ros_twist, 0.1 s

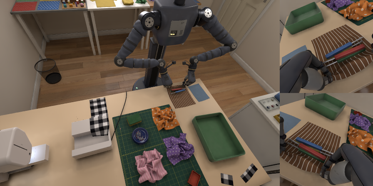R 346 -61 782, -1 31 -95, 100 2 0, 0, tips 15 37 125, 17 50 125, 7 45 63, -10 43 56, -22 42 51. L 350 83 766, -4 -31 -95, -100 3 3, 0, tips 16 -40 125, 18 -53 126, 7 -45 62, -10 -43 56, -22 -42 51. Base. Camera 954 -574 1677, -54 23 -81, 28 96 8

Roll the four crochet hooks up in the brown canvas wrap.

right_twist: {linear: {x: 0.000, y: 0.000, z: 0.000}, angular: {x: 0.00, y: 0.00, z: 0.00}}
right_gripper: {position: 0.000}
right_thumb: {thumb_x: 0.000, thumb_y: 0.000, thumb_z: 0.000}
right_index: {index_x: 0.000, index_y: 0.000, index_z: 0.000}
right_middle: {middle_x: 0.000, middle_y: 0.000, middle_z: 0.000}
right_ring: {ring_x: 0.000, ring_y: 0.000, ring_z: 0.000}
right_little: {little_x: 0.000, little_y: 0.000, little_z: 0.000}
left_twist: {linear: {x: 0.003, y: -0.001, z: 0.037}, angular: {x: 0.00, y: 0.00, z: 0.00}}
left_gripper: {position: 0.000}
left_thumb: {thumb_x: -0.011, thumb_y: 0.049, thumb_z: 0.022}
left_index: {index_x: -0.016, index_y: -0.047, index_z: 0.031}
left_middle: {middle_x: 0.000, middle_y: 0.000, middle_z: 0.000}
left_ring: {ring_x: 0.000, ring_y: 0.000, ring_z: 0.000}
left_little: {little_x: 0.000, little_y: 0.000, little_z: 0.000}
cmd_vel: {linear: {x: 0.000, y: 0.000}, angular: {z: 0.00}}
